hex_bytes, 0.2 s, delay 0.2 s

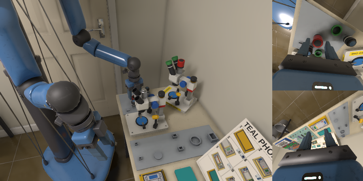R -106 502 311, 32 95 -5, 14 0 99, 44. L -20 743 825, 0 100 0, 88 0 48, 51. Base. Camera 801, -1 65 76, 100 1 0

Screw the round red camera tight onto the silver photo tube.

8008008008008008008838008018A080080080074E800800800
